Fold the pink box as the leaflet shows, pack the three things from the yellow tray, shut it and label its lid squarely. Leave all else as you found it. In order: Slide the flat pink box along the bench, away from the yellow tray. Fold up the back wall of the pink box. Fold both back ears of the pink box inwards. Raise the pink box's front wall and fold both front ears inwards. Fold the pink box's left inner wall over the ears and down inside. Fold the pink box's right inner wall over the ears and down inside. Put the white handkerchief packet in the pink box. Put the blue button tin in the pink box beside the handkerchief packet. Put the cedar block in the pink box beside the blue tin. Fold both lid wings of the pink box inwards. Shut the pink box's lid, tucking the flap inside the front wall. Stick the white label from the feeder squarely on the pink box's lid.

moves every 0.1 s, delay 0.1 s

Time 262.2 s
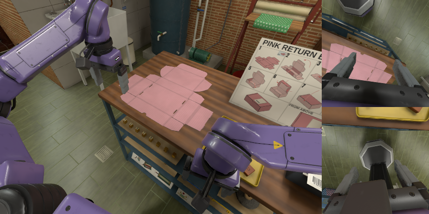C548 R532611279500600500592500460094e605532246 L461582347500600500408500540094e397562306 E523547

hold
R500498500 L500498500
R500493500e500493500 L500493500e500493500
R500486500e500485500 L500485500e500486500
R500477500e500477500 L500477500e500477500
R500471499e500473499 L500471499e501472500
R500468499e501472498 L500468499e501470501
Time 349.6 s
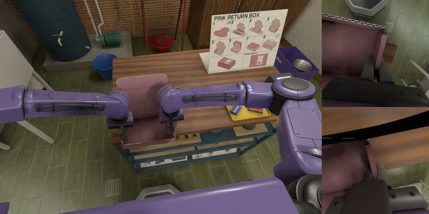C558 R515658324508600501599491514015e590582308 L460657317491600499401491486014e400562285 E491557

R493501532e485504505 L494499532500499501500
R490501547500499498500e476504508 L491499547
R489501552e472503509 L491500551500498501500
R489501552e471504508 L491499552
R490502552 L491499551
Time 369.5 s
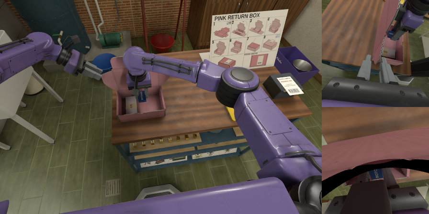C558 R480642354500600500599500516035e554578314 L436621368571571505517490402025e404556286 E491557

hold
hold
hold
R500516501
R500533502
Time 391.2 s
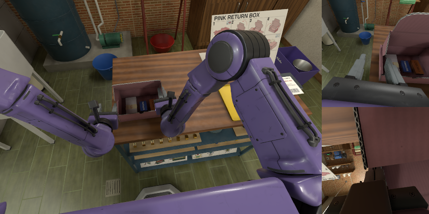C558 R502638362479521596403505478007e539547308 L447630334487549586599513508050e423529283 E491557

L508464508487538498500
L512464509492541498500
L514465510496542498500
L515466510498542499500
L516467511500542500500
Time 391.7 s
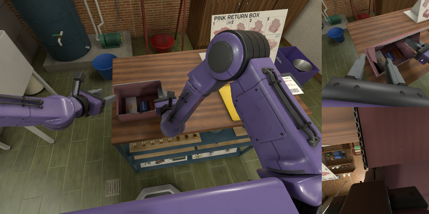C558 R502638362479521596403505478007e539547308 L450616337527562574591510459050e397519257 E491557

L517468511501542501500
L519469514503542502500
L520471516505541503500e482536515
L525473522508541504500e494533530
L529477528510538506500e508525541
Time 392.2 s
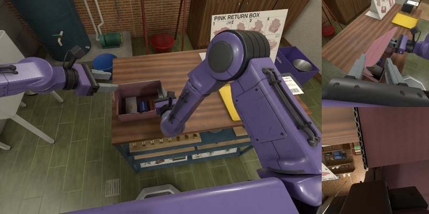C558 R502638362479521596403505478007e539547308 L458603342563562547551512415050e386530253 E491557

L537487538511528509500e526512550
L542498544512516510500e537503549
L537510532509506507500
L525516515
L513518500
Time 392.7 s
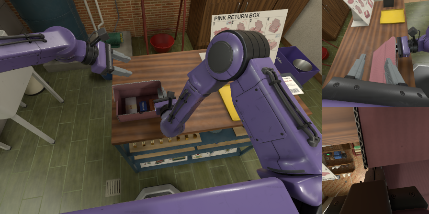C558 R502638362479521596403504478007e539547308 L474599357569565530514530405050e394536271 E491557

L507517495
L504511496
hold
hold
hold
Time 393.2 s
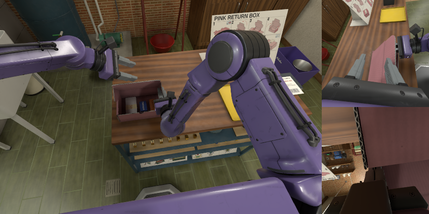C558 R502638362479521596403505478007e539547308 L477605356569565532514531406050e396537273 E491557

hold
L501507491
L503514482500501500500
L503523477
R500500500 L503528480
L501534488
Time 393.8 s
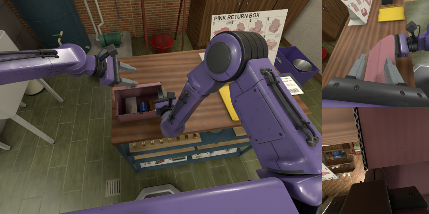C558 R502638362479519596403505478007e538547308 L477609351570564532514531406048e395537272 E491557

L500537496
L499537503496501500500
L499535506493501500500
L499525506493500500500
L499514504
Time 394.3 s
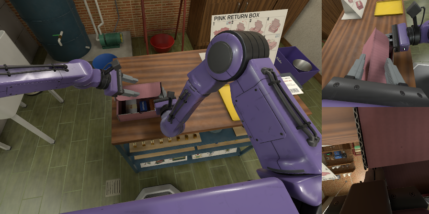C558 R502638362480521596402505478007e539547308 L478622350570565528513526404050e394544276 E491557

hold
hold
hold
R500500500500500500515 L500499502498501500490
R500499496 L499497503497501500500
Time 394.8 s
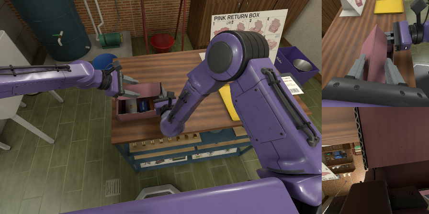C558 R502638362480520596402505478007e539547308 L477624351570566527514524404050e395546277 E491557

R504496480 L500497503496501500500
R509492461e496490495
R513489446e496488494 L500499501499500500497
R513488444e497491495
R510491459e497495497
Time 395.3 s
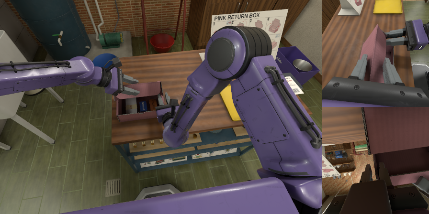C558 R505636350480521596403505478022e538544307 L477623351571567523513520403041e397546278 E491557

L500500500
hold
hold
hold
R502502498492501487478
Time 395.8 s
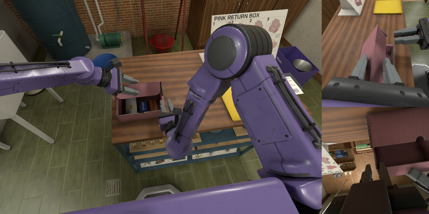C558 R507634342480521596402505478022e537543306 L477623351571567523513520403041e396546278 E491557

R504504497485502475500
R505505496478501465500
R504505494476498463500
R502505493474494464500
R500504493474490465500
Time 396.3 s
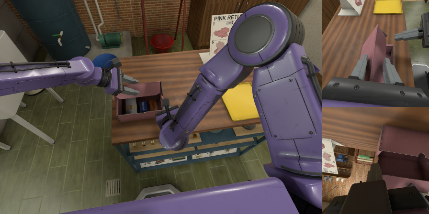C558 R508636340494548588410536474000e546536306 L477623352571567523513520403041e396546278 E491557

R498504494474485468500
R497503494474481470500
R493503495475475474500
R491503495476471477500
R487503495479466482500e512490494
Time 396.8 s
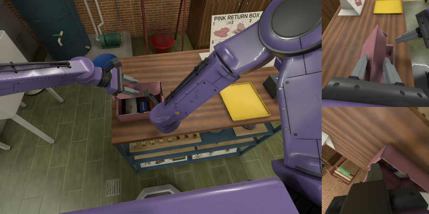C558 R507638338503574567439554443000e554528303 L477623352571567524513520403041e396546278 E491557

R485502496482463485500
R483502497486459490500
R482501498489457493500
R481501499492456496500
R480501499496456498500
